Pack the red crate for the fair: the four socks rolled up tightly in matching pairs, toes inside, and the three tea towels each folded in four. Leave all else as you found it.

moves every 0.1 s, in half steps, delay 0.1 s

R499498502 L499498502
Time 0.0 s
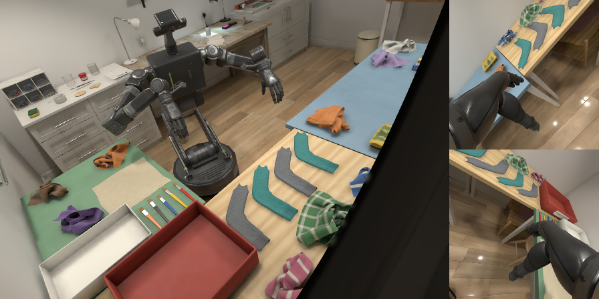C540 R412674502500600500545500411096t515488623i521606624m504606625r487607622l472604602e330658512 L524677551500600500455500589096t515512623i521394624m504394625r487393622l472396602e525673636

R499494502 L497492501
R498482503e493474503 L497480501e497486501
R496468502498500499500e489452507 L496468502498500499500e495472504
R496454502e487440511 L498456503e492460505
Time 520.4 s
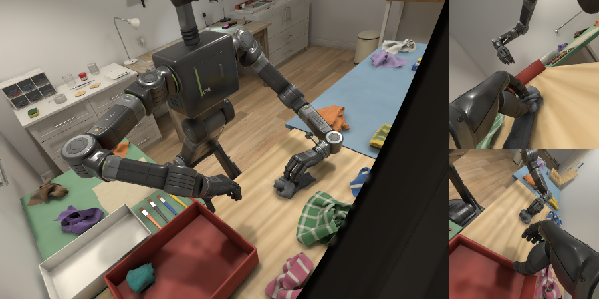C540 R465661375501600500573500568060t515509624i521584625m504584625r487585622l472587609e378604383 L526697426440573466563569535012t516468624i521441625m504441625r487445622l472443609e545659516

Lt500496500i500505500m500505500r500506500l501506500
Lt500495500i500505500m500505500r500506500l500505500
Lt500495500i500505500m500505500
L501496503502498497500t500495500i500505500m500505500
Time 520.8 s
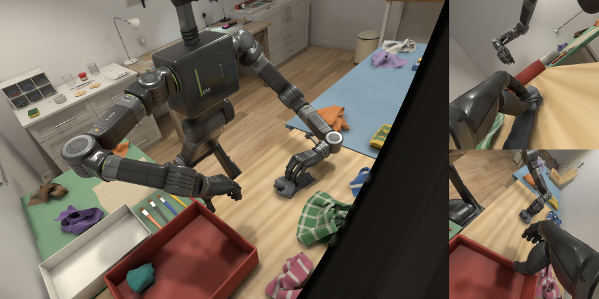C540 R465661375501600500573500568060t515509624i521584625m504584625r487585622l472587609e378604383 L526697426440573466564569535002t515463624i521446626m504447626r487452622l472450610e545659516

L499492502506498490500t500494500i500506499m500506500
L497488501509496485500t500493499i500506498
L496482500512494479500i500504499m500502499
L494478499514494476500t501487496i499507497m500504497e528478519
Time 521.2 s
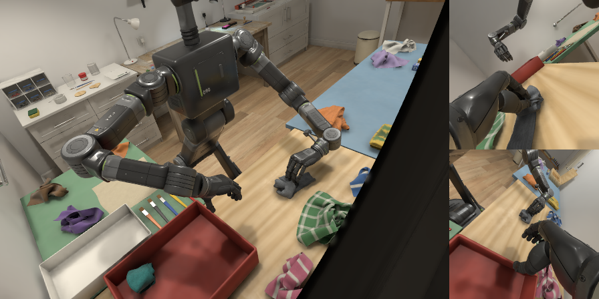C540 R465661375501600500573500568060t515509624i521584625m504584625r487585622l472587609e378604383 L526696425447579469568561540000t515463626i521449626m504450627r487453622l472451610e547659518

L494476499515494474500t502481493i499510496m500506496
L493474496515494474500t502477491i498513495m500507496
L490472497517492475500
L490468494517492475500t502479492
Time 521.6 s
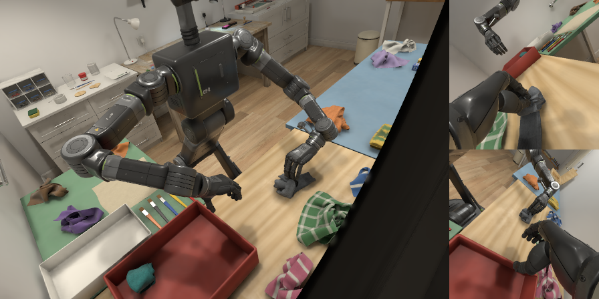C540 R465661375501600500573500568060t515509624i521584625m504584625r487585622l472587609e378604383 L525692425465591477576542550000t514461625i521448626m503450626r487453622l472451610e552654521

L488468493516492477500
L486468492513492478500
L486470492512492479500
L488474493511494486500
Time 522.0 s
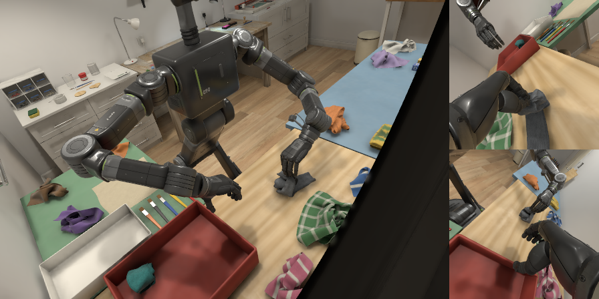C540 R465661375501600500573500568060t515509624i521584625m504584625r487585622l472587609e378604383 L523686423482597486578522558000t514461625i520449626m503451626r487453622l472451610e557648518

L490482497509496489500
L496490500
hold
hold
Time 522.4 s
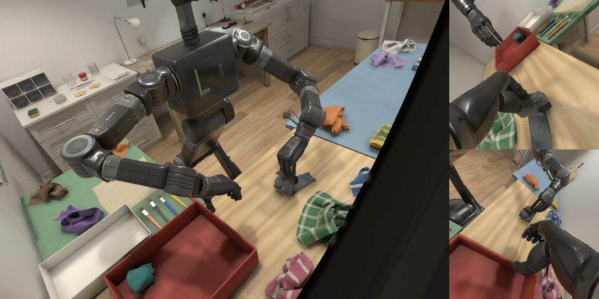C540 R465661375501600500573500568060t515509624i521584625m504584625r487585622l472587609e378604383 L522683422489599491578514561000t514461625i520449626m503451626r487453622l472451610e559644515

hold
L496488500501498498500
L490476497503498495500t504475490i500515494m501507497
L486462492504498493500t504474489m502508496
L483452490507496492500
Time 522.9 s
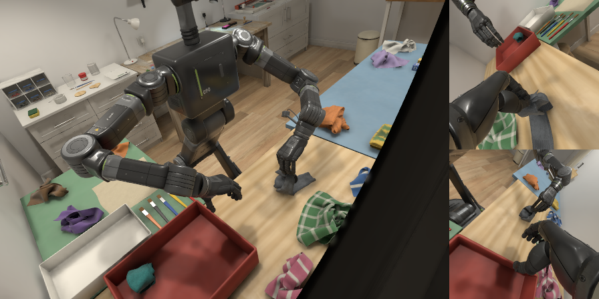C540 R465661375501600499573500568060t515509624i521584625m504584625r487585622l472587609e378604383 L521681421491599492577512562000t514460625i521451625m503451626r487453622l472451610e559643513

L479444488508496491500t503478490
L479440488508496491500
L479440488507494492500
L481440489504494493500e506464464
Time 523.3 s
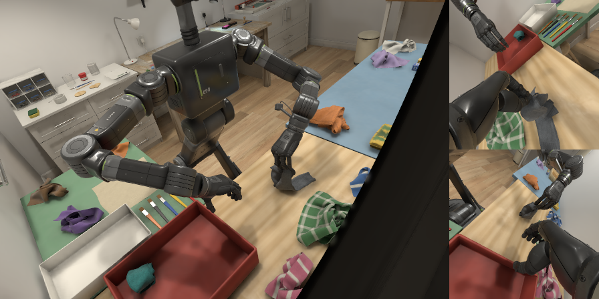C540 R465661375501600500573500568060t515509624i521584625m504584625r487585622l472587609e378604383 L517670419497600497576504565000t515456624i525453625m505450626r487453622l472451610e560638506

L480440490502494497500
L482440491501494498500
L482438491500494500500
L482438491499494502500
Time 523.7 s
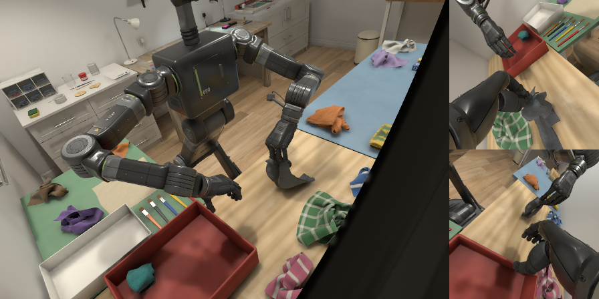C540 R465661375501600500573500568060t515509624i521584625m504584625r487585622l472587609e378604383 L513658416501600500573500568000t515456624i525453625m505450626r487453622l472451610e561631499

L481440493500492500500
L481438493500492500500
L484442495500494500500
L486448496500494500500
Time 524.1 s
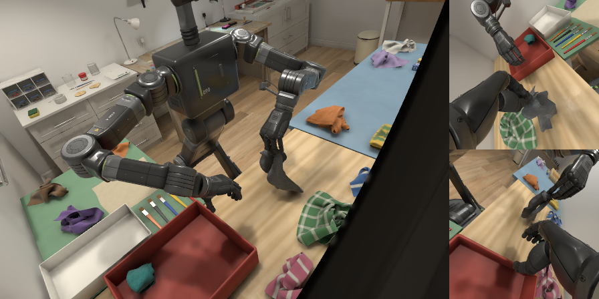C540 R465661375501600500573500568060t515509624i521584625m504584625r487585622l472587609e378604383 L509645414500600500569500572000t515456624i525453625m505450626r487453622l472451610e561625493

L489460498
L493470500500498500500
L496484502
hold
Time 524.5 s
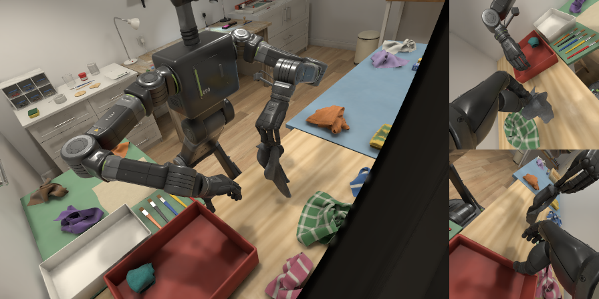C540 R465661375501600500573500568060t515509624i521584625m504584625r487585622l472587609e378604383 L507637413500600500567500574000t515456624i525453625m505450626r487453622l472451610e560620490

L501498503
hold
hold
hold
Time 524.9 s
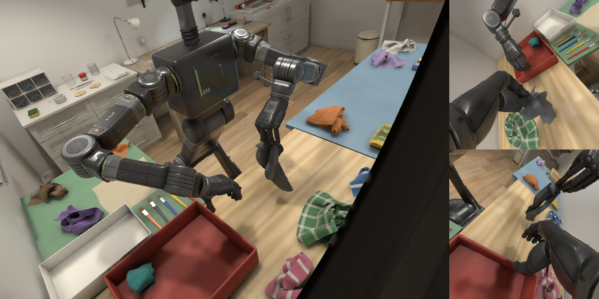C540 R465661375501600500573500568060t515509624i521584625m504584625r487585622l472587609e378604383 L507636413500600500567500574000t515456624i525453625m505450626r487453622l472451610e560620489

hold
hold
hold
hold
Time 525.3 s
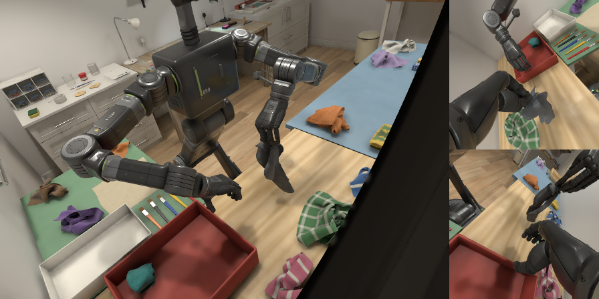C540 R465661375501600500573500568060t515509624i521584625m504584625r487585622l472587609e378604383 L507636412500600500567500574000t515456624i525453625m505450626r487453622l472451610e560620489

hold
hold
hold
hold
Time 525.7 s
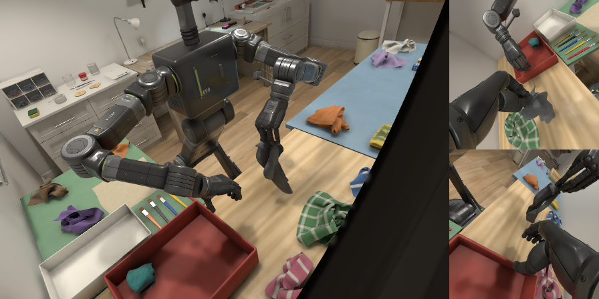C540 R465661375501600500573500568060t515509624i521584625m504584625r487585622l472587609e378604383 L507636412500600500567500574000t515456624i525453625m505450626r487453622l472451610e560620489

hold
hold
hold
hold
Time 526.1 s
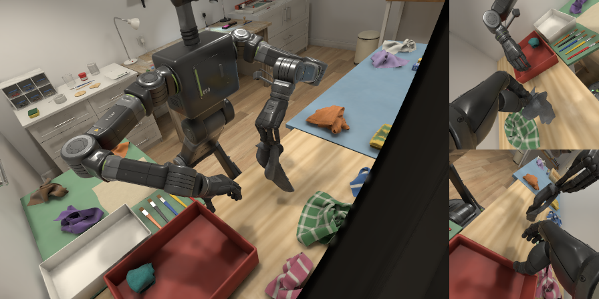C540 R465661375501600500573500568060t515509624i521584625m504584625r487585622l472587609e378604383 L507636412500600500567500574000t515456624i525453625m505450626r487453622l472451610e560620489

hold
hold
hold
hold
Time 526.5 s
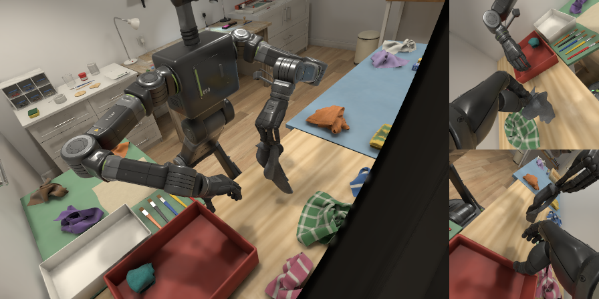C540 R465661375501600500573500568060t515509624i521584625m504584625r487585622l472587609e378604383 L507636412500600500567500574000t515456624i525453625m505450626r487453622l472451610e560620489

hold
hold
hold
hold
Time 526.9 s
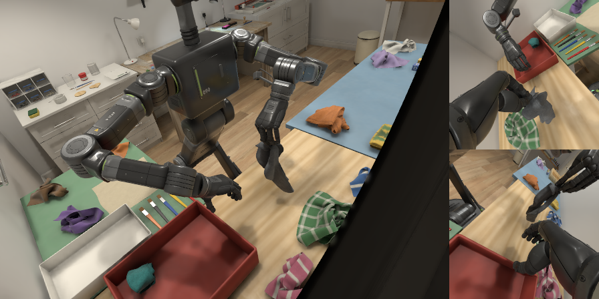C540 R465661375501600500573500568060t515509624i521584625m504584625r487585622l472587609e378604383 L507636412500600500567500574000t515456624i525453625m505450626r487453622l472451610e560620489

R491496495 L490498497
R480492486500502500500 L478498489500504500500
R467490478500504500500 L465498481500508500500
R456488471500506500500 L455498478498510499500
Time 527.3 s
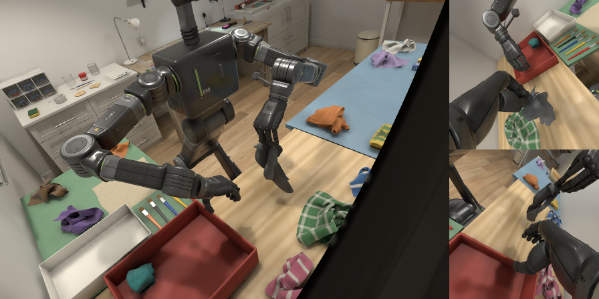C540 R463661374501600500573500568060t515509624i521584625m504584625r487585622l472587609e376604384 L505636411500600500568500574000t515456624i525453625m505450626r487453622l472451610e559620487

R451486468500506500500 L450498475497512501500
R448484466500506500500 L447498475499514502500
R447484468500506500500 L445498474500514500500
R444484469499508502500 L444496473498512499500
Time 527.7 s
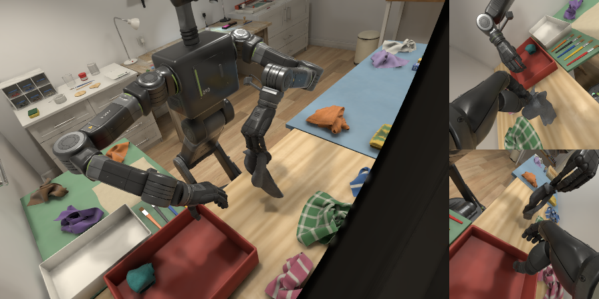C540 R453658367501600500576499565060t515509624i521584625m504584625r487585622l472587609e370602387 L494636405500600500574500567000t515456624i525453625m505450626r487453622l472451610e553619479

R444484469499510502500 L444498473498512499500
R445484471500512500500 L445502474499512502500e466478463
R449486476500514500500 L450508479499512502500e473468467
R454488479499514502500 L455510482500510500500e478468475
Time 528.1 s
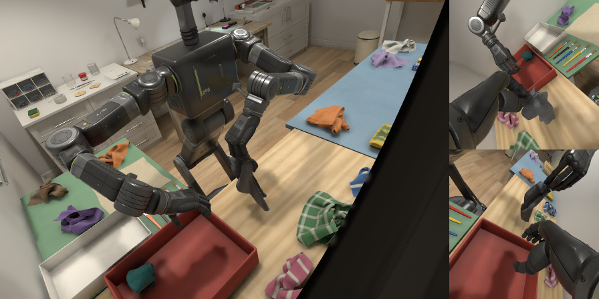C540 R441656359501600500581500559060t515509624i521584625m504584625r487585622l472587609e364600391 L482637399500600500580500560000t515456624i525453625m505450626r487453622l472451610e545616471

R464490486499510502500 L465508488500508500500e481478481
R473490491500508500500 L477508491e485486486
L493512500497502501500e498492496
R497496501 L508516507e510496506
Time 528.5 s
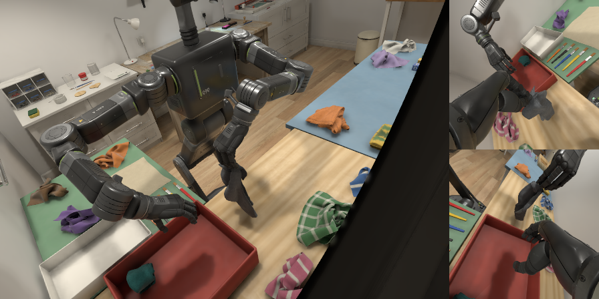C540 R433654355501600500585500552060t515509624i521584625m504584625r487585622l472587609e360598394 L474639395500600500583499555000t515456624i525453625m505450626r487453622l472451610e541611466

L521524515e521498515
R501498503 L526532518e522508518
L529536522501500498500
L531538526504500498500
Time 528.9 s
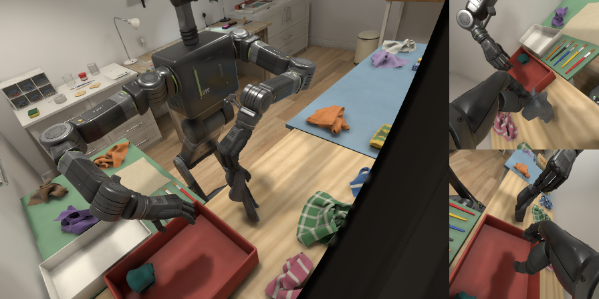C540 R432654355501600500586500552060t515509624i521584625m504584625r487585622l472587609e360598394 L478644397500600499584500555000t515456624i525453625m505450626r487453622l472451610e545611470

L534534525506500494500
L537532527505500491500
L537530527506500490500
L539530528506500490500
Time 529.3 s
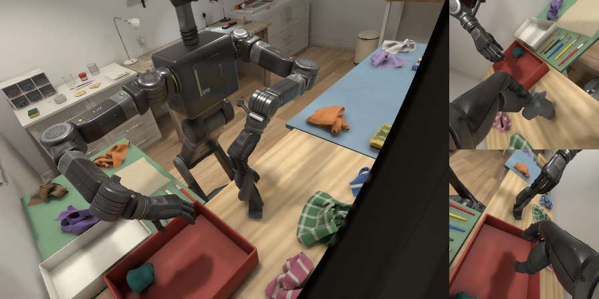C540 R432654355500600500586500552060t515509624i521584625m504584625r487585622l472587609e360598394 L485652402504600502584495555000t515456624i525453625m505450626r487453622l472451610e550615474

L539530528506500490500
L536530529507500488500
L536532526510500487500
L534534525511500486500
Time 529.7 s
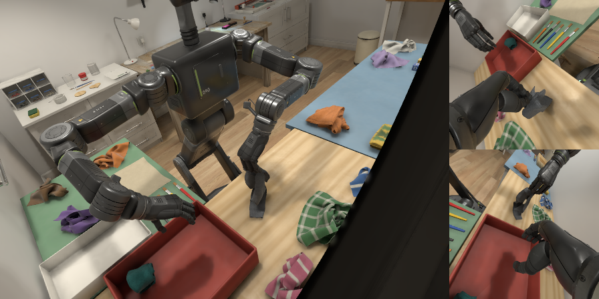C540 R432654355500600500586500552060t515509624i521584625m504584625r487585622l472587609e360598394 L493659408512599507583486554000t515456624i525453625m505450626r487453622l472451610e553616479

L534536525509498485500
L534536525509498485500e508494507
L534538525509498485500e503498502
L532538521510498483500e497510501
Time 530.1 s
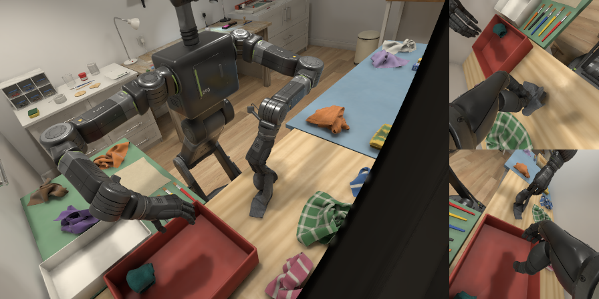C540 R432654355500600500586500552060t515509624i521584625m504584625r487585622l472587609e360598394 L501667413523596515580473554000t515456624i525453625m505450626r487453622l472451610e555616481

L529540522513498482500
L527540521513498482500
L526540518511500481500
L523536516510500483500
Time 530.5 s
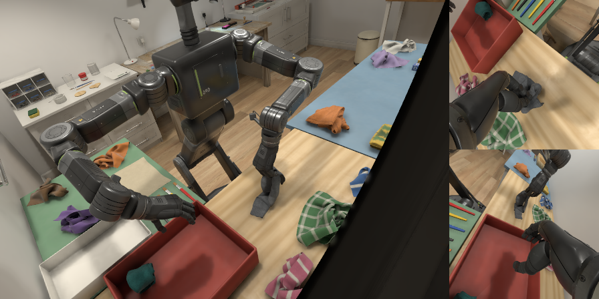C540 R432654355500600500586500552060t515509624i521584625m504584625r487585622l472587609e360598394 L508676418534591523575459552000t515456624i525453625m505450626r487453622l472451610e555618481

L518526513508498486500
L513518510506498490500
L506510506
hold
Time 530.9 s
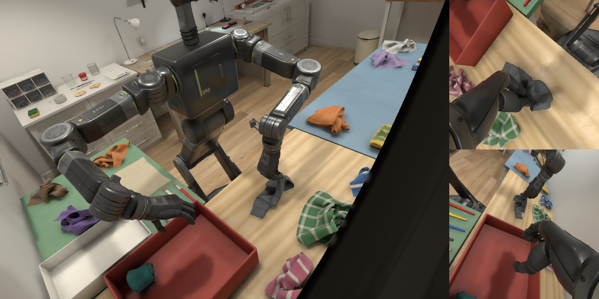C540 R432654355500600500586500552060t515509624i521584625m504584625r487585622l472587609e360598394 L512682420543585530570448549000t515456624i525453625m505450626r487453622l472451610e553618479

L501498503500500500500
hold
hold
L505498508
L512498514499498502500
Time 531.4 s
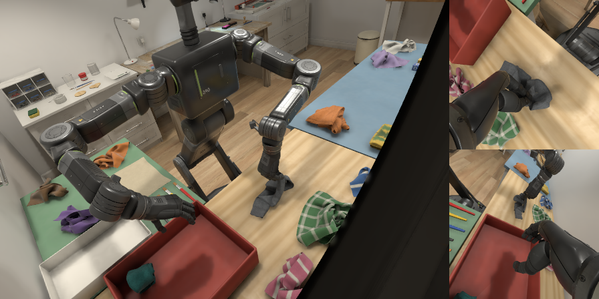C540 R432654355500600500586500552060t515509624i521584625m504584625r487585622l472587609e360598394 L512683421544585530569447549000t515456624i525453625m505450626r487453622l472451610e553619479

L524500522
L531500526498498503500
L534500530498496503500
L534502532498496503500
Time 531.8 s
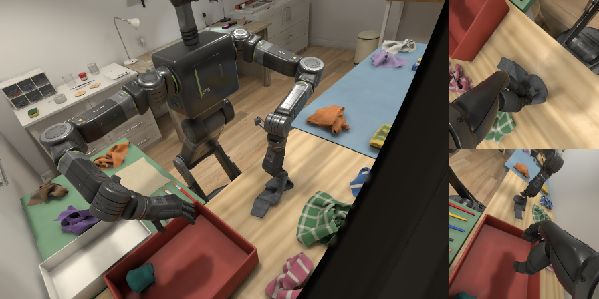C540 R432654355500600500586500552060t515509624i521584625m504584625r487585622l472587609e360598394 L517683425542586530569449551000t515456624i525453625m505450626r487453622l472451610e557619484

L536502533
L536502533499498502500
L537502532
L534502532500498500500
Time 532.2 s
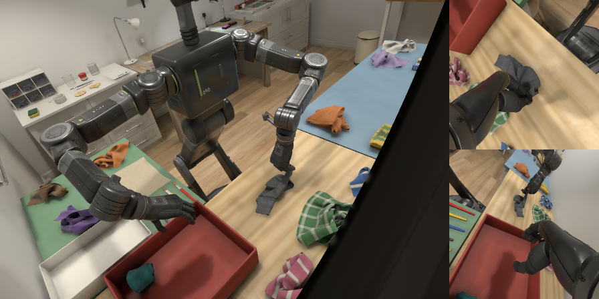C540 R432654355500600500586500552060t515509624i521584625m504584625r487585622l472587609e360598394 L525684431540587530569450553000t515456624i525453625m505450626r487453622l472451610e563619493

L534502530
L530502527500498500500e516492528
L523500521
L516498516
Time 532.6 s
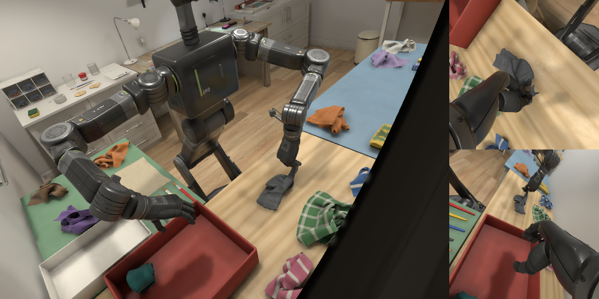C540 R432654355500600500586500552060t515509624i521584625m504584625r487585622l472587609e360598394 L532685437540587530568450553000t515456624i525453625m505450626r487453622l472451610e567619500

L508500510
hold
hold
hold
R507498509t500505500i500497500m500497500r500497500l500496500 L499482502498498503500
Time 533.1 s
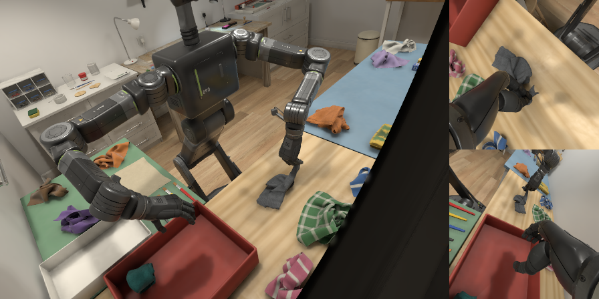C540 R432654355500600500586500552060t515509624i521584625m504584625r487585622l472587609e360598394 L533685438540587530568450553000t515456624i525453625m505450626r487453622l472451610e568618502

R514498515500502500500t501504500i500499500m500499500r500495500l500495500 L500464500493496508500
R523496523t501510500i500496500m500498500 L502448501488496512500
R531496530500502500500t500502500m500497500 L502438501485494517500
R537496536500502500500t500505500i500496500m500498500 L502430501483492520500
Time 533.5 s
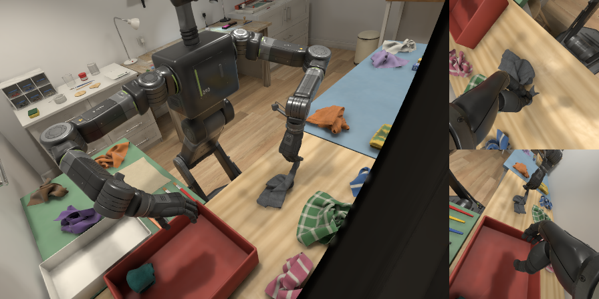C540 R435654358500600500586500551054t515514624i521582625m504582625r487580622l472582609e360598394 L533679438535590527569456557000t515456624i525453625m505450626r487453622l472451610e569616505

R539498540500504500500t499500500i500498500r500498500l500497500 L504426500483492520500
R541498541t500499500r500497500 L506428501483492520500
R541498541500502500500t500505500i500497500m500498500 L507432504484492519500e514480539
R544500543500504500500t500501500i500498500 L513434510486490515500
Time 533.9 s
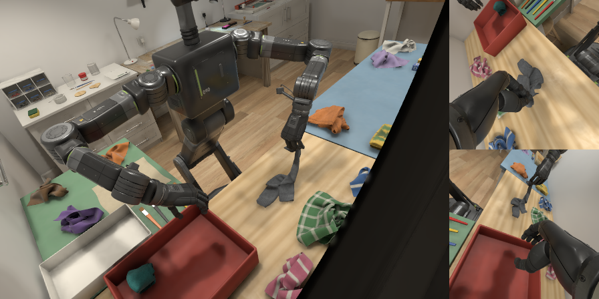C540 R443654365500600500587500549048t515516624i521579625m504580625r487578622l472580609e361599394 L533664437520597517571474565000t515456624i525453625m505450626r487453622l472451610e573613514

R547502547t500502500m500499500 L521432515488488512500
R547506549498504499500t500508499i500495499m500497499e510498487 L534432525490486508500
R547508549499506497500t500499500i500499500m500498500 L541436532490486508500
R548508552501506498500m500498500 L549440539489486510500
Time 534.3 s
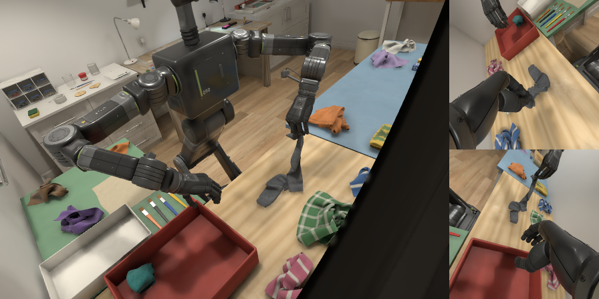C540 R452655374500600500588501547043t515520624i521576625m504579625r487577622l472579609e363599392 L537650440510599509567487573000t515456624i525453625m505450626r487453622l472451610e575609524

R547512554500504500500 L553446544489486510500
R548512552500504500500i500501500 L553458544492488509500
R547512549500504500500i500501500 L553468544492488509500
R546512548 L552480541491486507500
